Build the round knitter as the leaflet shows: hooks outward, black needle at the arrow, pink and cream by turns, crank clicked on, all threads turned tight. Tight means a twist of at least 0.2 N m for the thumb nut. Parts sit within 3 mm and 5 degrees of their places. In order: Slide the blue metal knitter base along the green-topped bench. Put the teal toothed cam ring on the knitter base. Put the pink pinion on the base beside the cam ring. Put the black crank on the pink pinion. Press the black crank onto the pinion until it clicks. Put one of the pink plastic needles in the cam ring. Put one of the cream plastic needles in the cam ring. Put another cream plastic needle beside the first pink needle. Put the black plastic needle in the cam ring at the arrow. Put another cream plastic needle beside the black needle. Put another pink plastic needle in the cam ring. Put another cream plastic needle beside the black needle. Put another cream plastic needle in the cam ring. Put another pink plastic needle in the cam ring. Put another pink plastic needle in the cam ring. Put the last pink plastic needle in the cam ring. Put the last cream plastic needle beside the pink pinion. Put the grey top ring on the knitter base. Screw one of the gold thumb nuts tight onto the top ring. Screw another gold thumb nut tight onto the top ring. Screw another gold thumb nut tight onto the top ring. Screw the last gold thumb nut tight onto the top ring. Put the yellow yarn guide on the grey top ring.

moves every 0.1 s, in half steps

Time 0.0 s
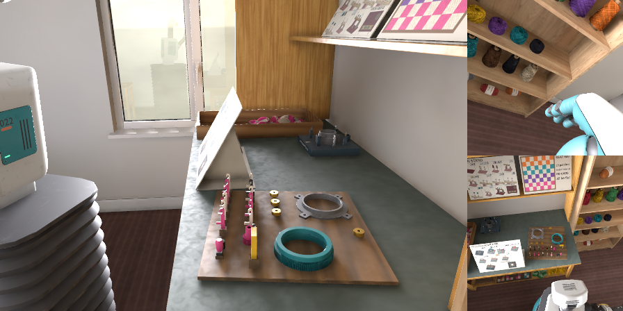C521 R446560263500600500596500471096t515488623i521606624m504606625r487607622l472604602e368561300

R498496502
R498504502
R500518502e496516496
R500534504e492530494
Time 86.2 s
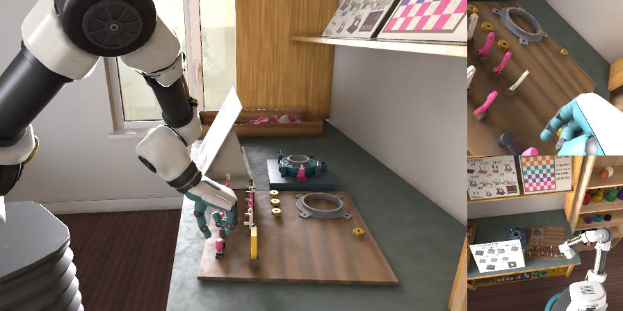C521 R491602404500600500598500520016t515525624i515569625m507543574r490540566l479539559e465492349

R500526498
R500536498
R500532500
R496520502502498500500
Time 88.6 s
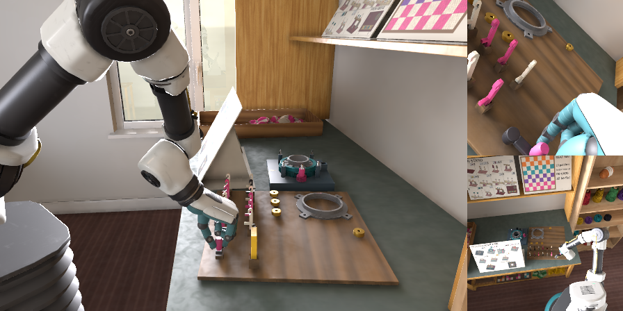C521 R492608404500600500598500521002t515533624i517558625m507544565r490541557l478541552e467494353

R496410502m500501498r500501499l500501499
R502396500500502500500
R530406496500508500500
R564430492500514500500m500501499r500501499
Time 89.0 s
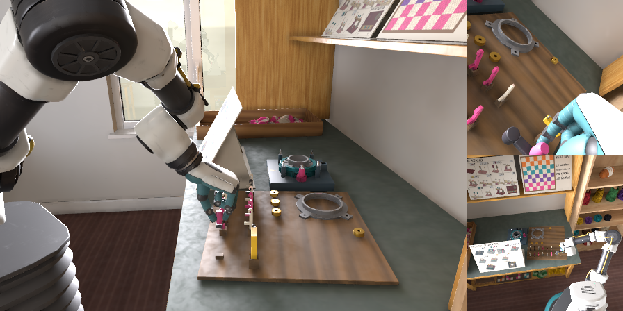C521 R493590403501600501598499519002t515533624i517558625m507545563r490542557l478542551e462498332

R598460488498522502500
R614484484498526500500
R620496482500528500500
R618496480500528498500
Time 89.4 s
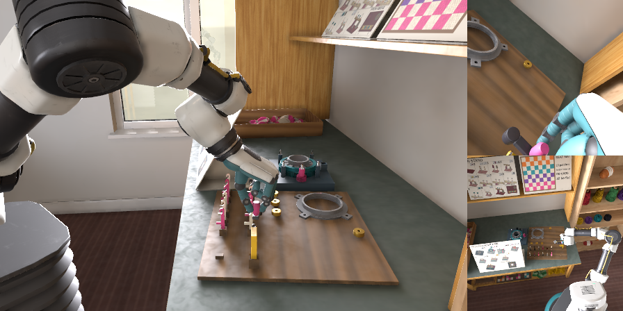C521 R514586400500600500600500503003t515533624i517558625m507545563r490542556l478542551e465502332

R620494478500528498500
R618494478500528498500
R618496478500528498500
R616494478500528498500
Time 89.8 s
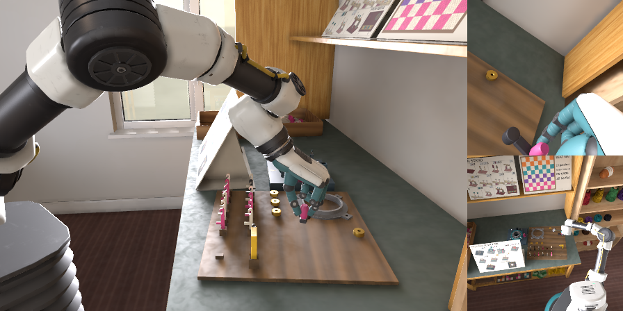C521 R538586396499600500599501484003t515533624i517558625m507545563r490542556l478542551e469501343

R608494480500526498500
R594494482502524498500
R558496488
hold
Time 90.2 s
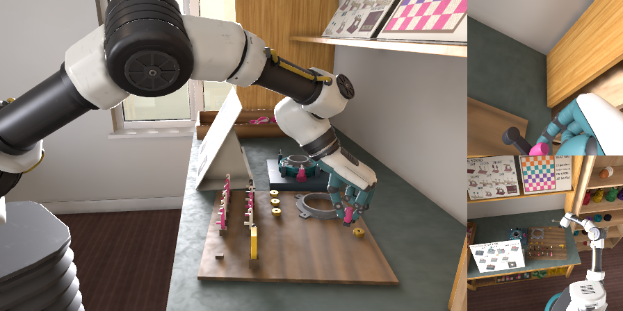C521 R556586393499600500595501469003t515533624i517558625m507545563r490542556l478542551e474505354

hold
R494494500
hold
Rt503516494i502484494r499501500
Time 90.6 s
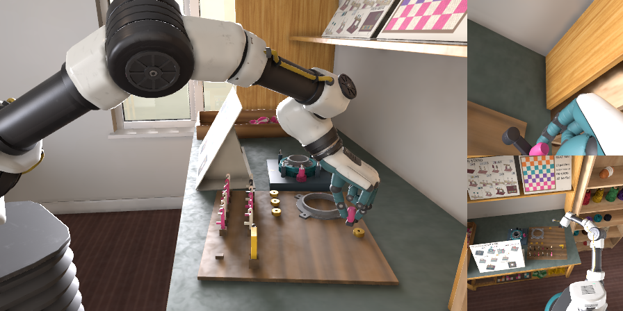C521 R557585393500600501595500470003t515533624i517558625m507545563r490542556l478542551e474505354

hold
R496498498
hold
R496496498
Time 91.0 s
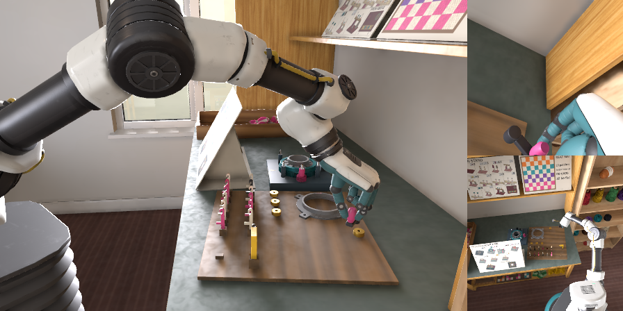C521 R557586392500600501595500470003t516534623i516558625m507545563r490543556l478542551e474505354

hold
hold
B500499503
B500496513
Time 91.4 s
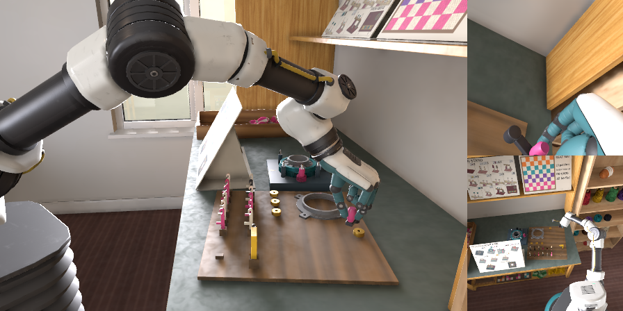C521 R557585393500600501595500470003t516534623i516558625m507545563r490543556l478542551e475505354

B499491527
B499486541
B499483553
B499479565
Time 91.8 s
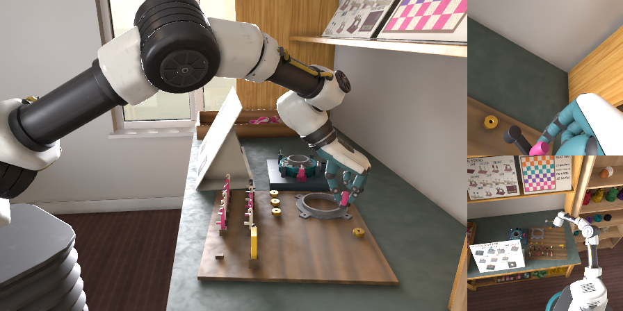C521 R559586413500600501598500482003t516534623i516558625m507545563r490543556l478542551e481505363

B499477572
B499475577
B499475578
B499475577
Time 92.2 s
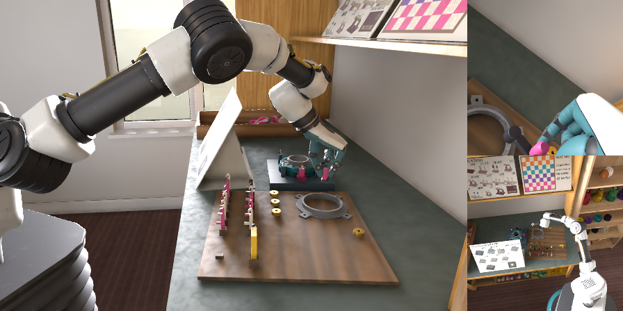C521 R556586449500600501600500504002t516534623i516558625m507545563r490543556l478542551e491505382

Rt501515495 B499476574
B499479566
B499483555
B499486545
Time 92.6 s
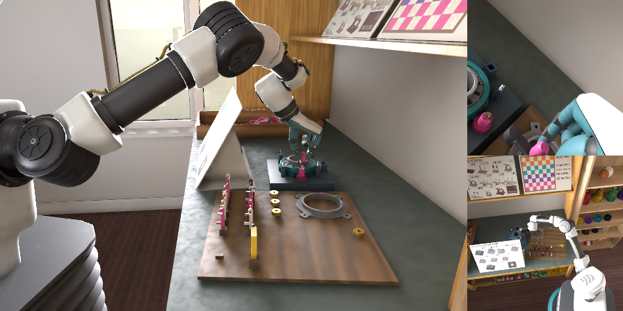C521 R548586477500600500598500522003t516534623i516558625m507545563r490543556l478542551e496505400

B500490530
B500495516
hold
hold
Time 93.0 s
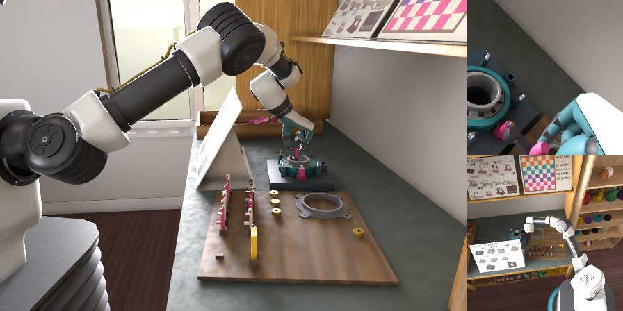C521 R546586483500600500597500526003t516534623i516558625m507545563r490543556l478542551e497505406

hold
hold
hold
hold
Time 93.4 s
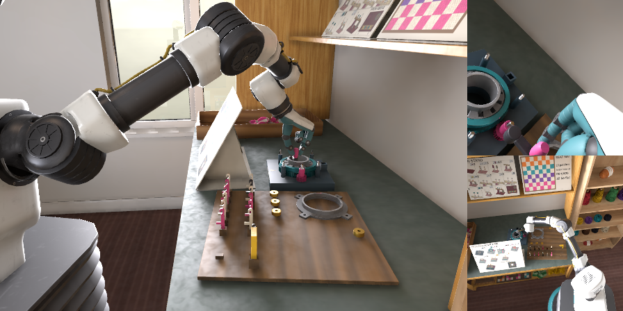C521 R546586483500600501597500526003t516534623i516558625m507545563r490543556l478542551e497505406

hold
hold
R517498504500504500500
R534502510500510500500
R537516512500510500500
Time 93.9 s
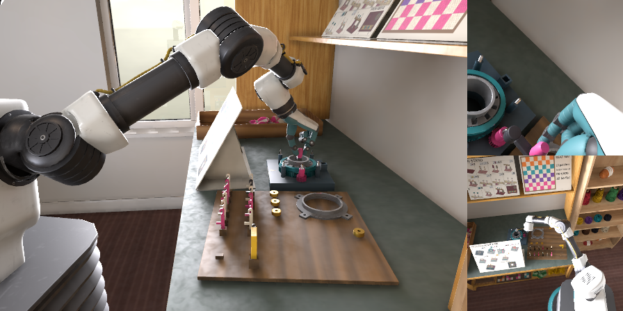C521 R550586484500600500598500522003t516534623i516558625m507545563r490543556l478542551e497507409

R525524509500508500500
R511518502
hold
R498496496
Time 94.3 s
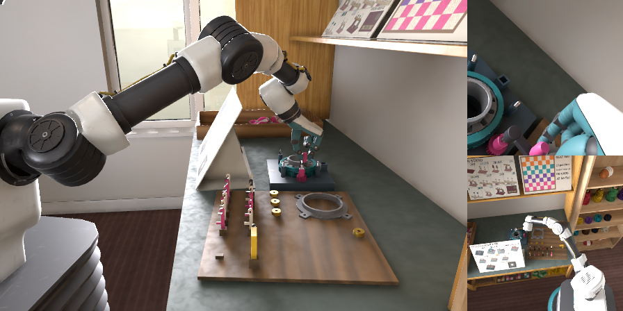C521 R553590485499600500598500520003t516534623i516558625m507545563r490543556l478542551e497510412

Rt500515495
hold
R498498499502496497500
R498502496504490493500
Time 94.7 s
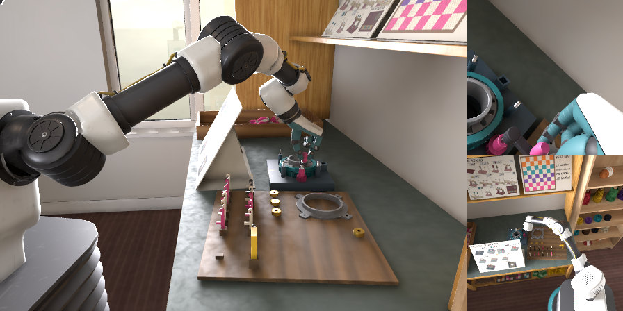C521 R553590485501600501598499521003t515534623i516558625m507545563r490543556l478542551e497510412

R496504495507488493500
R496506495506488494500
R498506496505492496500
R498508496
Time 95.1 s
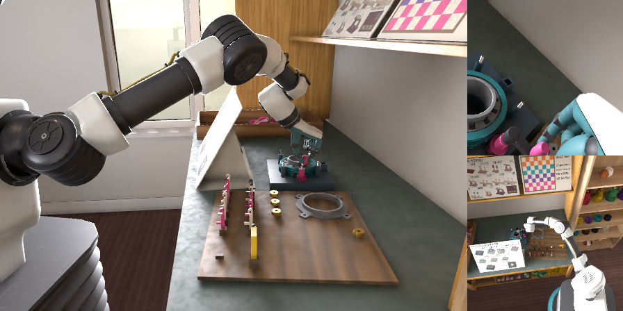C521 R553592485504600505596495528003t515534623i516558625m507545563r490543556l478542551e499510409

R498506499501500498500
R497506498
R497506498
R497506498
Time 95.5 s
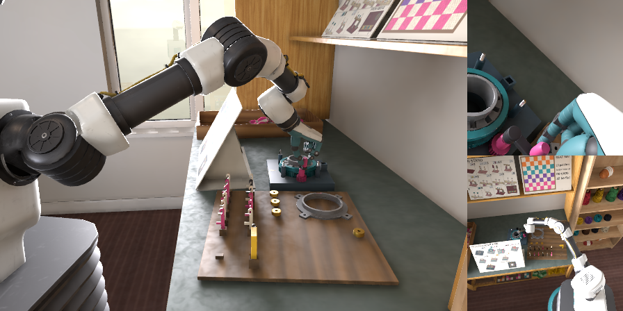C521 R553594485504600505596494528003t515534623i516558625m507545563r490543556l478542551e499510409

R498504496
R497500498
R497496498
hold
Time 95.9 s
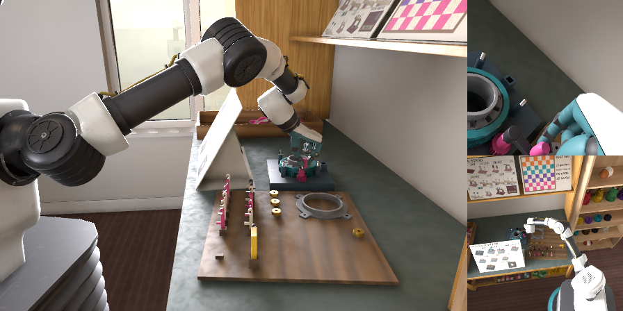C521 R553595485504600505596494528003t515534623i516558625m507545563r490543556l478542551e499511410

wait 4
Rt501509498i502489497
Rt500502500i500498500
Rt500498500i500502500
Rt500497500i500504500
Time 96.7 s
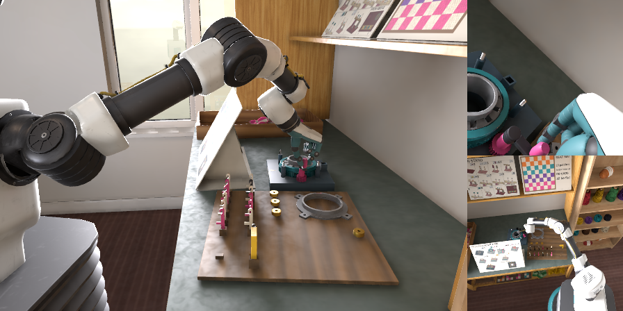C521 R553594485504600505596494528005t515533624i516560626m507545563r490543556l478542551e499511410

Rt500494499i499507499m500500502r500499501l500499501
Rt500494500i499507499r500500503l500500503
Rt500497501i499504500m500499505r500498506l500499504
Rm499498508r500499503
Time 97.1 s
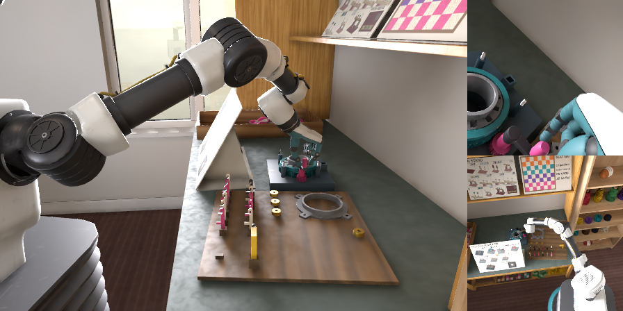C521 R553595485504600505596494528014t514527624i515567625m507545565r490542559l478541554e499511410

R496494502m499499505r501497504l501498504
R493496519499500502500m500500502r500498504
R492496535496500502500m500500502l501499503
R492500545492500505500m500499503r500500502
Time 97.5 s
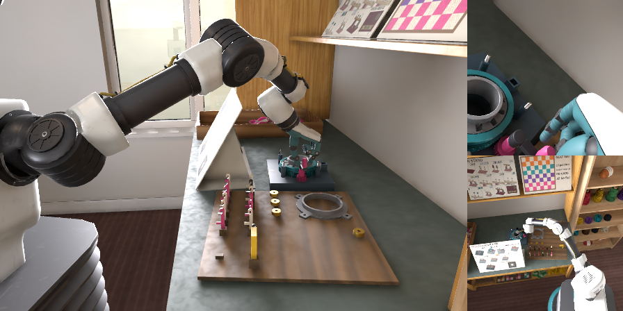C521 R552595488503600504596496528013t514527625i515567626m506544570r490539564l478539558e497511414

R496500543491500506500m500499503r500501501l500500502
R497498527m500500502r500501501
hold
Rm500501501
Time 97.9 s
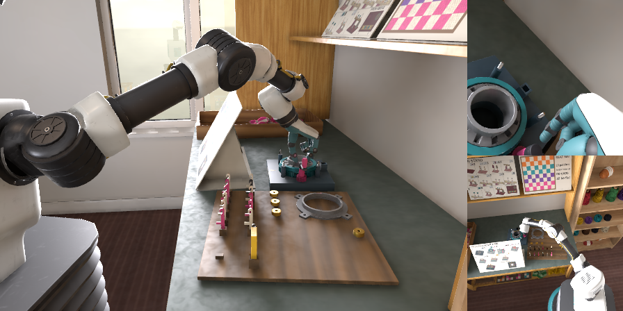C521 R552595495500600500596500528012t514527625i515567626m506543573r490540566l478539560e495515421

Rm500501501l501500500
hold
hold
R495498497t501506500i501494500
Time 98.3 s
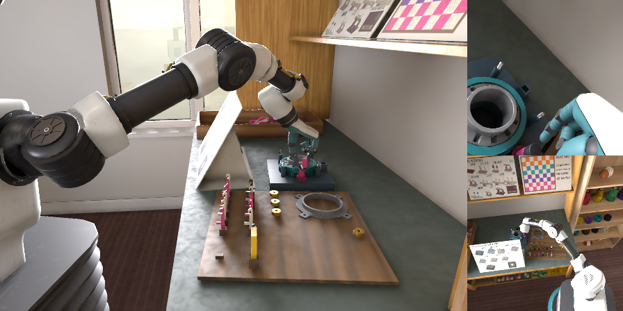C521 R552595494500600500596500528013t514527625i515567626m506544574r490540566l479539560e495515421

hold
R495496497t500506500i500494500
Rt500505500i500494500
Rt500505500i501494500
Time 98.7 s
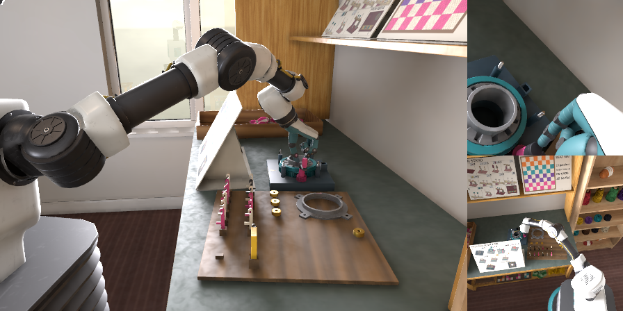C521 R552595494500600500596500528003t515534625i515560626m506544574r490540566l479539560e495514421

Rt500505500i501493500
R497496498t500506500i501494500
Rt500506499i501495499
Rt500503499i501495499
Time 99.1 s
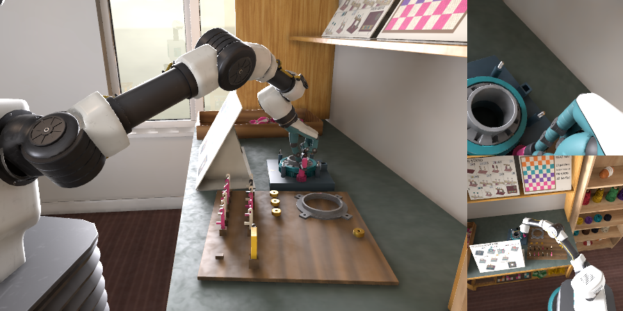C521 R552595494500600500596500528000t515540625i517553626m506544574r490540566l479539560e495514421

R495496497t500507497i501491497m500500499r500500499l500500499
R495494497t500505498i500493498m500500497r500500497l500500497
hold
Ri501495498m500500497r500500497l500500497
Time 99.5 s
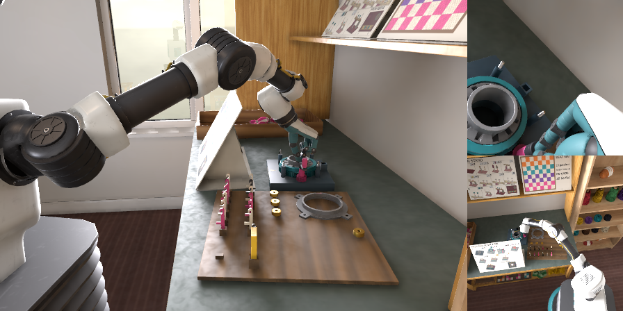C521 R551595494500600500596500528000t515540624i517551626m506544572r490540563l479539557e495514421

Rm500500497r500501498l500501498
Rt501505499r500501498
R498500499t500504499i500499500m500500499r500501500l501500500
R498506499i500501500m500500502r500500502l501500501
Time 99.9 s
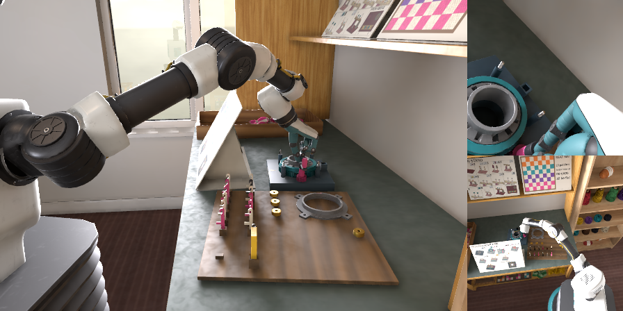C521 R551595494500600500596500528000t515538625i517549625m506544569r490541561l479540556e495514421

R498510499t500504499m500500503l500499502
R497510498t501506498i501499499m500500502
R497514498499500502500t500504499i500501500m500500501r500500501
R497516498m500500501r500500501l501500501
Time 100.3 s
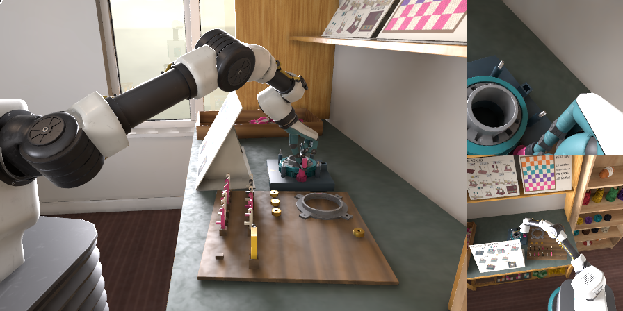C521 R552596494501600501596499528000t515538625i517549625m506544571r490541563l478539557e495515421

R497520498r500500501
R495524497t500504499i500503501m500500501r500500501
R496528495m500500501l500500501
R496530495t500505498i500502500r500500501
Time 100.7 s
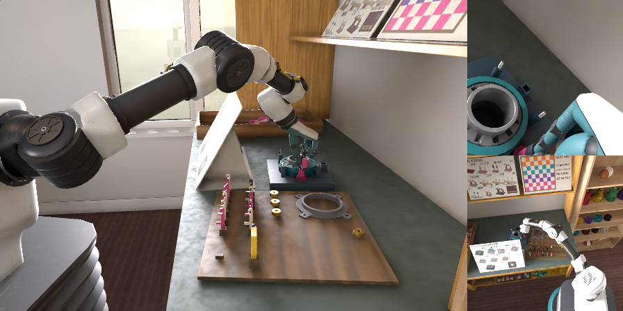C521 R552596494501600501596499528000t514538625i517549625m506544572r490541564l479539558e495516422

R495530497t501507498i500501500
Rt501508498i500499500
Rt501510497i500498499m500500499r500500499l500500499
Rt501509498i500499500m500500498r500500498l500500498
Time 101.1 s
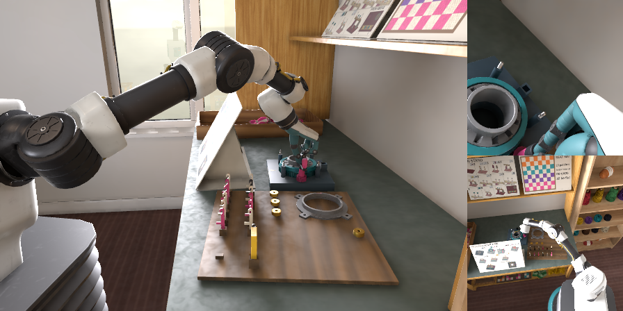C521 R552596494501600502596498528000t514538625i517548625m506544573r490541565l479539559e495516422

Rt501513496i501494497
R493528496t502516495i502490496m500500497r500500497l501501497
R493514496m500500497r500500497
R492496497m500500497l501501498
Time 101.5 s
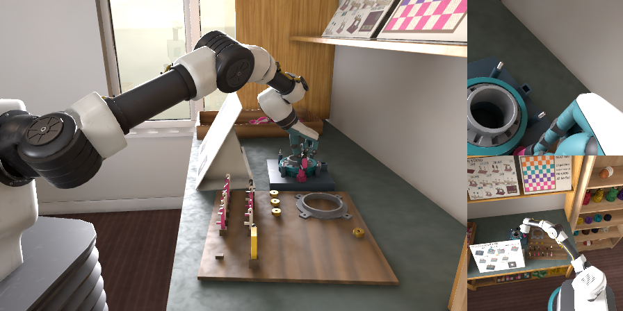C521 R552596494501600501596498528000t514540625i517549625m506544570r490541562l479540556e495516422

R494480498m500500497r500500497l500500498
R494468498m500500497l500500498
R495468497m500500497r500501497l500500498
Rm500500497l500501498
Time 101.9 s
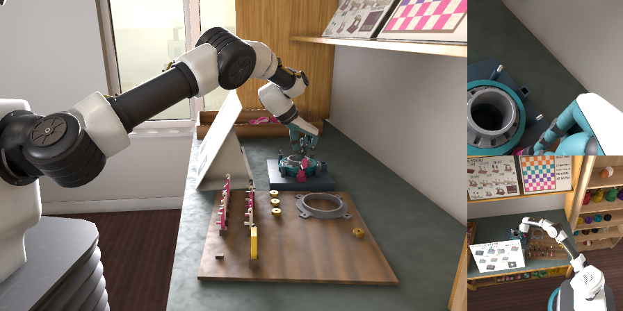C521 R552592495500600500596500528000t514541624i518550625m506544566r490541559l479540553e494513420

Rr499501498l500501498
Rm500501498r499501498
Rt502506499i500496499l500501499
R497496498m500501501r500501501l500500501
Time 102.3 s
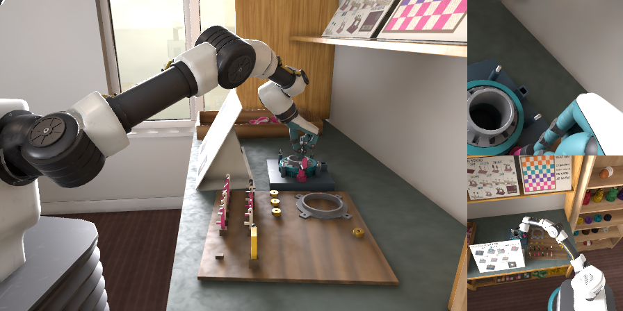C521 R552592494500600500596500528000t514541625i517551625m506545563r490542556l478541551e495513420

R496492495t501505498i500497499m500500502r500500501
R493470488500506500500t501501499i500500499m500499504r500500502
R488452474500516500500t501493499i499507500m500500506r500497504l501497503
R477452447500538500500t501489499i499512500m500500506r500499505l500499504
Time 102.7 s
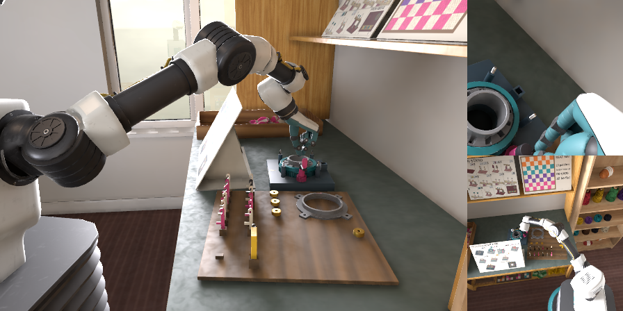C521 R551588492500600500597500524000t514540624i517553625m506544567r490541559l478540553e494511418

R465472421500556500500t501489500m500500506r500499504l500499503
R456488405500566500500t500493500i499507500m500500502l500500502
R451496402500568500500i499503500m500500502r500500502l501500502
R444498402497570501500r500500502
